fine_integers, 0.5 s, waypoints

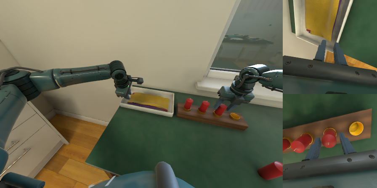R 553 -330 99, 13 0 -99, -8 -100 -1, 49. L 546 174 109, 38 -4 -93, -92 7 -38, 21. Base. Camera 114 16 482, 77 15 -62, 19 -98 0
55299,-32965,9935,-31275,1268,-2107,4907,54569,17368,10869,-19328,20989,-4198,2133,0,0,0

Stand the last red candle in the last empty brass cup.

52636,-33828,15793,-31279,1266,-2098,5085,54567,17370,10867,-19328,20988,-4198,2133,-9,-16,0
